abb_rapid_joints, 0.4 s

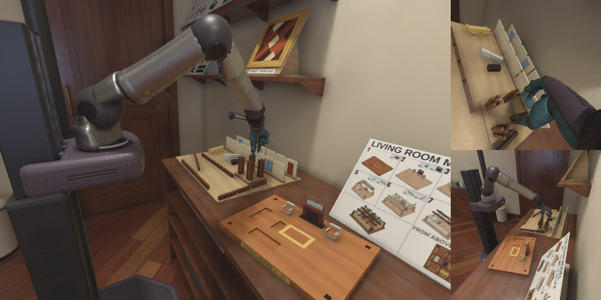R joints 34 61 49 89 -39 20 -19, 641 67 140, 1 0 -100, 77 64 0, 40, tips 15 19 125, 24 74 125, 6 74 125, -10 40 66, -22 39 60. Torso joints 696. Base. Camera 71 -690 460, 46 83 -32, 88 -48 2
MoveAbsJ [33.9,60.6,49.2,88.6,-39.4,19.6,-19.1], vmax, fine, tool0;
g_MoveTo 39.9;
Set_thumb [14.9,19.1,124.5];
Set_index [24.0,74.2,125.3];
Set_middle [5.8,73.8,125.4];
Set_ring [-10.1,40.3,66.2];
Set_little [-21.7,38.6,59.8];
Set_torso [695.7];
Set_base [0.0,0.0,0.0];

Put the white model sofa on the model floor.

MoveAbsJ [19.8,64.0,49.5,81.0,-41.5,22.7,-15.8], vmax, fine, tool0;
g_MoveTo 39.7;
Set_thumb [15.0,19.2,124.5];
Set_index [23.9,73.5,125.3];
Set_middle [5.8,73.7,125.4];
Set_ring [-10.2,40.1,65.4];
Set_little [-21.4,38.6,59.8];
Set_torso [694.6];
Set_base [0.0,0.1,0.0];
